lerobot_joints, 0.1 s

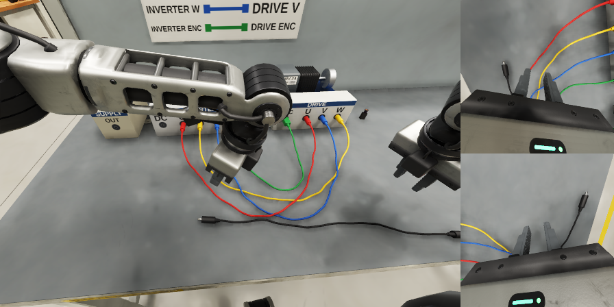R joints 118 100 -115 138 -110 102 -69, 279 -425 72, 9 -33 -94, -97 -25 0, 28. L joints 98 -3 -97 96 -92 99 -27, 367 -41 70, 20 28 -94, 82 -57 1, 28. Torso joints 374. Base. Head -11 46. Camera 119 -15 388, 68 -13 -72, -19 -98 0
{"right_j1.pos": 117.6, "right_j2.pos": 100.3, "right_j3.pos": -115.1, "right_j4.pos": 137.5, "right_j5.pos": -110.5, "right_j6.pos": 102.5, "right_j7.pos": -69.3, "right_grip.pos": 25, "left_j1.pos": 98.0, "left_j2.pos": -3.0, "left_j3.pos": -97.4, "left_j4.pos": 95.5, "left_j5.pos": -92.0, "left_j6.pos": 99.2, "left_j7.pos": -27.0, "left_grip.pos": 25, "t1.pos": 374.2, "forward.pos": 0.0, "left.pos": 0.0, "turn_left.pos": 0.0, "pan.pos": -11.0, "tilt.pos": 45.9}

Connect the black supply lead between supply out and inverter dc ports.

{"right_j1.pos": 113.0, "right_j2.pos": 109.6, "right_j3.pos": -110.4, "right_j4.pos": 139.5, "right_j5.pos": -112.6, "right_j6.pos": 105.0, "right_j7.pos": -68.1, "right_grip.pos": 25, "left_j1.pos": 99.6, "left_j2.pos": -2.2, "left_j3.pos": -99.5, "left_j4.pos": 100.4, "left_j5.pos": -87.3, "left_j6.pos": 97.8, "left_j7.pos": -15.4, "left_grip.pos": 25, "t1.pos": 374.8, "forward.pos": -0.1, "left.pos": 0.0, "turn_left.pos": 0.0, "pan.pos": -10.9, "tilt.pos": 45.9}
